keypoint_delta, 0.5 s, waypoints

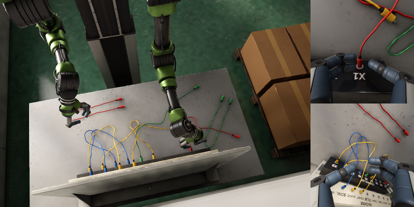R -342 1093 365, 22 96 -15, 56 0 83, 24, tips 0 -21 129, 12 20 131, -12 21 131. L 192 1244 275, 4 99 -16, 99 -1 15, 25, tips 0 21 129, 12 -21 131, -12 -20 131. Base. Camera 2153, 0 93 38, 100 0 0

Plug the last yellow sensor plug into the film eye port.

R500500500497500496502500504t500500500i500501500m500500500 L500481554511499522540498481t500500500i500501500m500500500
